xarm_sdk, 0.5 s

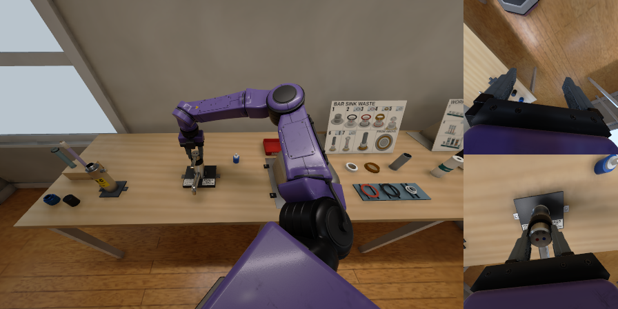R 561 -302 165, 0 0 -100, -69 -73 0, 41. L 476 343 400, 0 0 -100, 0 100 0, 94. Base. Head -46 45. Camera 106 -59 665, 48 -51 -71, -73 -69 0
right.set_servo_cartesian([560.8, -301.6, 164.6, 179.9, -0.3, -43.4])
right.set_gripper_position(372)
left.set_servo_cartesian([476.0, 343.2, 399.7, 180.0, 0.1, -180.0])
left.set_gripper_position(850)
base.move(0.0, 0.0, 0.0)
head.move(-46.5, 45.5)

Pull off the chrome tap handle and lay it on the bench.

right.set_servo_cartesian([570.2, -282.8, 207.5, 179.9, -0.3, -43.5])
right.set_gripper_position(282)
left.set_servo_cartesian([476.1, 343.2, 399.6, 180.0, 0.1, -180.0])
